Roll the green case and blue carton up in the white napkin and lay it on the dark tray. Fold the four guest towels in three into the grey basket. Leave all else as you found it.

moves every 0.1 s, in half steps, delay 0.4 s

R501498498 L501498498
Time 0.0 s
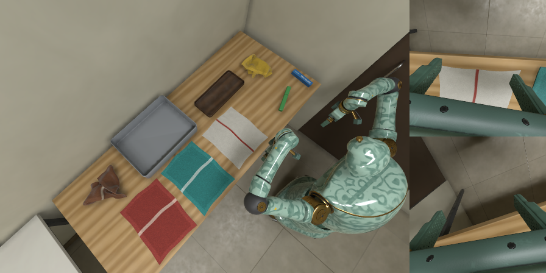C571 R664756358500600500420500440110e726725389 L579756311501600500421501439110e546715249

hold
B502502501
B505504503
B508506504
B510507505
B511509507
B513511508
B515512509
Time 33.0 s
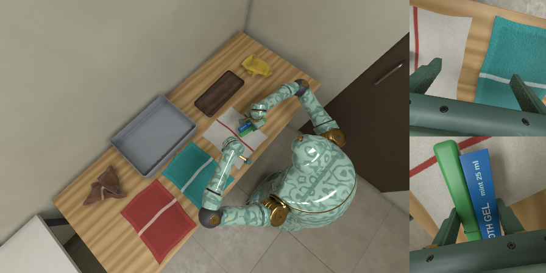C571 R560781357500600500443500582055e620738396 L523756302501600500431501428110e500715236

R483500482
R496498494499498502500
hold
hold
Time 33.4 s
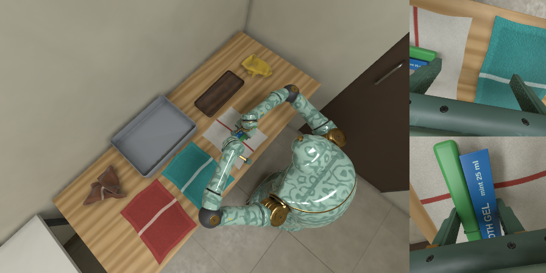C571 R548782345500600500429500571055e606737387 L523756302501600500431501428110e500715236

hold
hold
hold
hold
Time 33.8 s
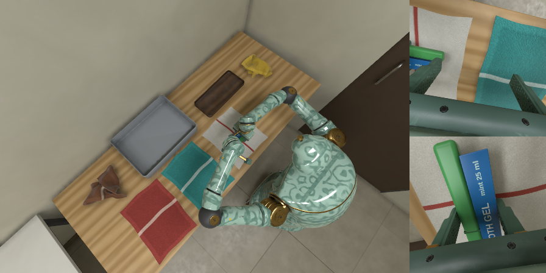C571 R545782343500600500427500569055e604737385 L524756302501600500431501428110e500715236

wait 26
R501506498
R501512498
R501520498
R500524500e499524502
R500526500
R501524498
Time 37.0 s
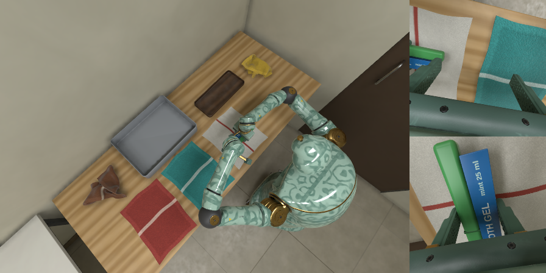C571 R545783342500600500427500569055e604737385 L524756302501600501431501428110e500715236

R501520498
R501514498
R500506500
hold
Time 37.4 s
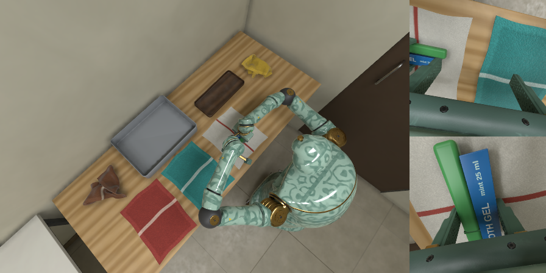C571 R545789343500600500427500569055e603741385 L524756302501600500431501428110e500715236

hold
hold
hold
hold
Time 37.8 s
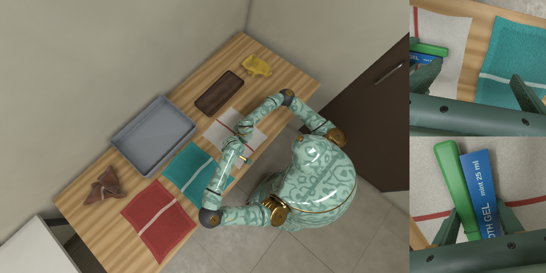C571 R545792342500600500427500569055e603744385 L524756302501600500431501428110e500715236

R501498498500500500517
hold
hold
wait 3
R502486501
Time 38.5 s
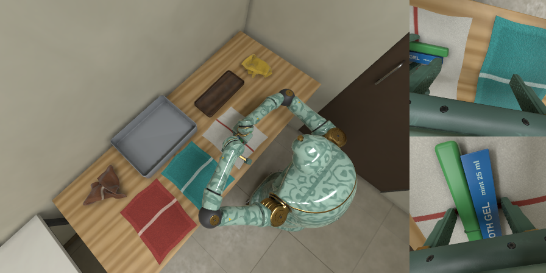C571 R545792342500600500427500569072e603744385 L524756302501600500431501428110e500715236

R502472501
R502460501
R503458499
R504468499
R509482499500500500496
R519492500
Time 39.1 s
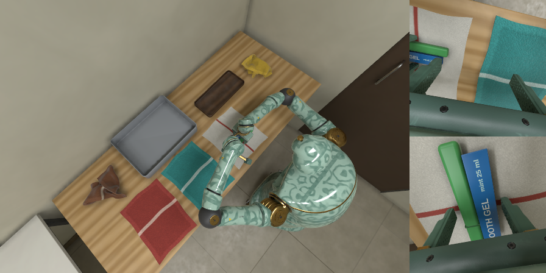C571 R545788343500600500427500569072e603742385 L524756302501600500431501428110e500715236

R531496502500500500493
R547498503
R560498503500500500492
R573498501
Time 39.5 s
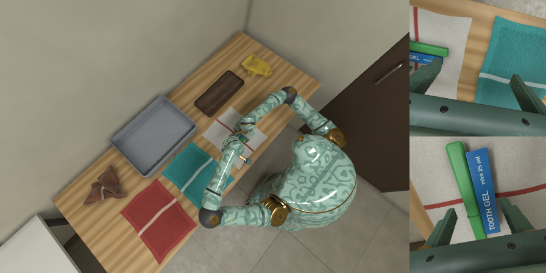C571 R546782342500600500427500569068e604738385 L523756302501600500431501428110e500715236

R585498503500500500491
R596498504e556516535
R600498503499500497496
R585500503
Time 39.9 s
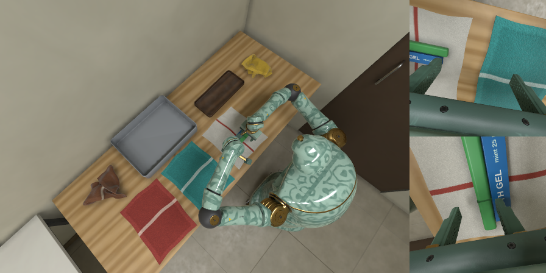C571 R557782343499600500427499569055e610738390 L523756302501600501431501428110e500715236

R563500502
R534500500
R513498500
hold
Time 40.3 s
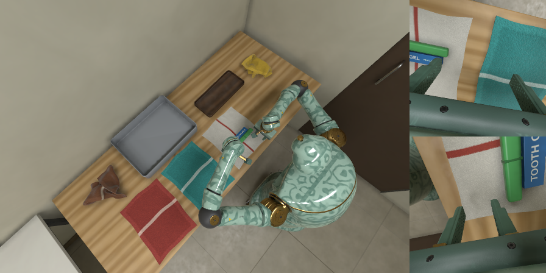C571 R576782344499600500427499569042e621741397 L524756302501600501431501428110e500715236

hold
hold
L500500500
L501500504502500501500
L499502510506500500500
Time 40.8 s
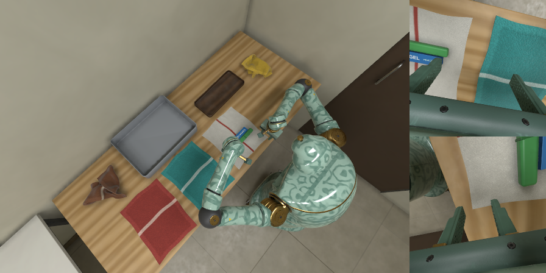C571 R582782344500600500427500569042e627741400 L524756302501600500431501428110e500715236

L497504516510500501500e499504497
L495508522512502502500e497506497
L493508527514502502500e496508499
L491508533518502502500e496510499
L489510539522504503500e493516496
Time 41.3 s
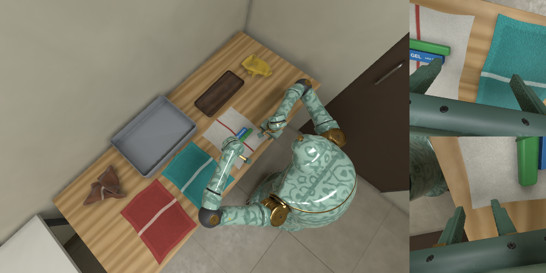C571 R582782344500600500427500569042e627741400 L523756304500600503431503428110e500716236

L487508546526506504500e492518498
L487506553530508506500e494518500
L483504558533510509500e493520496
L481500563536512512500e491522495
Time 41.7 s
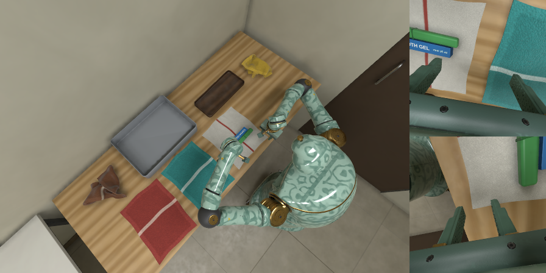C571 R582782344500600500427500569042e627741400 L521758310499599514430510429110e499717236

L482492568542514514500e491522495
Re501498498 L481484570545518517500e492524493
L481480572546522519500e492528491
L483470572549526524500e492528491
